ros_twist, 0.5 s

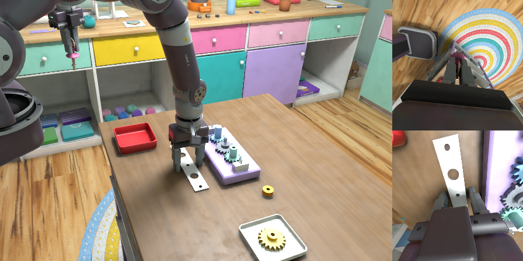R 462 -243 12, -1 0 -100, 85 -52 -1, 54. L 493 261 212, 0 0 -100, 100 0 0, 14. Base. Camera -119 -693 594, 68 50 -54, 61 -80 3

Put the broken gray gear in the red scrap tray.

right_twist: {linear: {x: 0.002, y: -0.001, z: 0.111}, angular: {x: 0.00, y: 0.00, z: 0.00}}
right_gripper: {position: 0.054}
left_twist: {linear: {x: 0.000, y: 0.000, z: 0.000}, angular: {x: 0.00, y: 0.00, z: 0.00}}
left_gripper: {position: 0.009}
cmd_vel: {linear: {x: 0.000, y: 0.000}, angular: {z: 0.000}}
